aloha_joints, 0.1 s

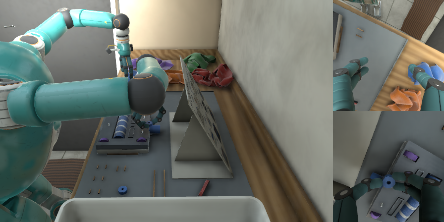R joints 113 52 -81 107 95 -84 -112, 463 -71 68, 0 -1 -100, -98 -19 1, 17, tips 0 -19 129, 12 15 131, -12 16 131. L joints 101 92 -68 113 -78 89 139, 460 322 134, 0 -1 -100, -5 100 -1, 90, tips 0 54 146, 12 -52 147, -12 -53 147. Torso joints 399. Base. Camera 244 -899 606, 29 83 -49, 94 -33 0
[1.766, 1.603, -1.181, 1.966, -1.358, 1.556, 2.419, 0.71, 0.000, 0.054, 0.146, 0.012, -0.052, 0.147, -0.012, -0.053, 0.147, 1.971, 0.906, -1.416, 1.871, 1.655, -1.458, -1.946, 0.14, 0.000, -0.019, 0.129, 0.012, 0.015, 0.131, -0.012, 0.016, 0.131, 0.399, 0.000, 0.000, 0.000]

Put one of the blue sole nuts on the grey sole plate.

[1.764, 1.603, -1.182, 1.966, -1.359, 1.553, 2.419, 0.71, 0.000, 0.054, 0.146, 0.012, -0.052, 0.147, -0.012, -0.053, 0.146, 2.004, 0.749, -1.412, 1.747, 1.659, -1.466, -1.999, 0.02, 0.000, -0.015, 0.127, 0.012, 0.011, 0.129, -0.012, 0.012, 0.129, 0.399, 0.000, 0.000, 0.000]
